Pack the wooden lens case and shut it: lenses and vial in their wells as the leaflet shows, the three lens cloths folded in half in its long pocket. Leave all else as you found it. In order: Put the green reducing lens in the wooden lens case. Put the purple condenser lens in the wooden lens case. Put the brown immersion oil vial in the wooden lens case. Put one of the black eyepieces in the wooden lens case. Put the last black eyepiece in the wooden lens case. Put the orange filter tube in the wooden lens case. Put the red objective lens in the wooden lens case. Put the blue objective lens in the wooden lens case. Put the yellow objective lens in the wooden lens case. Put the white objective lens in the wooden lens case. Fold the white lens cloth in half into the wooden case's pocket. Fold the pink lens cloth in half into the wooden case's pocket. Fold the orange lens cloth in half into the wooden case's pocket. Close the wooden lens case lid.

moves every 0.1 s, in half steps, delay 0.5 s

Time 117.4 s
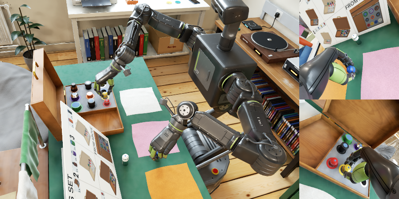C544 R460701464497600496405496470016t515530624i524561626m506561625r490542556l478542551e500638547 L523704382499600500574500567017t514472624i523441626m506439626r490457556l478458551e604659353

Rt500496500i500504500m500504500
Rt500491499i499512499m500511500r500499502l500499501
Rt501489499i499513499m500513500r501497503l501497503 Lt501490498i499506498m500506497
Rt501494500i500509499m500509500r500499506l501498505
Ri500503500r500500504
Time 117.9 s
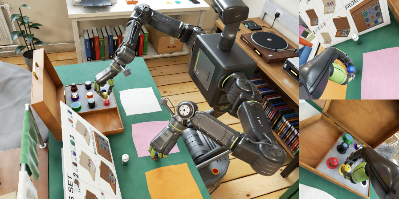C544 R460701464497600496405496470019t514528625i524562626m506561625r490542556l478542551e500638547 L523704382499600500574500567017t514472624i523441626m506439626r490457556l478458551e604659353

Rr500499503l500500502
Rt500501500i500499500r500500502l500500503
Rr500500502
Rr500500502l500500503
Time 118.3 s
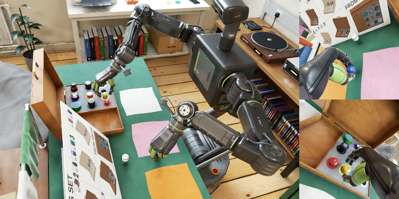C544 R460701464497600496405496470041t515518624i523575625m506574625r490540559l479539554e500638547 L523704382499600500574500567017t514472624i523441625m506440625r490457556l478458551e604659353

Rr500500502
Rr500500502
hold
R501492502 L501490502
R501482502 L501476502
